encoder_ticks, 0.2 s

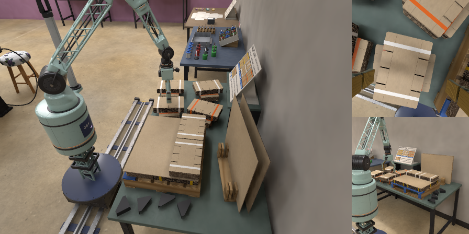R joints -29 41 115 -2 25 17, 637 333 187, 0 -2 -100, 25 -97 2, 174. Torso joints 160. Base. Camera 941 -961 1055, -15 76 -63, 98 17 -3
1716,2509,3353,2024,2334,2240,174,160,0,0,2048

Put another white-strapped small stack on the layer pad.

1702,2534,3347,2054,2311,2268,174,160,0,0,2048
